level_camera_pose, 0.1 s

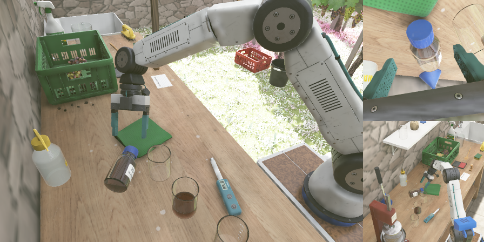R -156 504 540, -4 82 -57, 98 -7 -17, 86. Camera 1486, 1 64 77, 100 -2 0
R461626385496582443598493483086

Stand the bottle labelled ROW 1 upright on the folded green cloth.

R461627384496582443598493482086
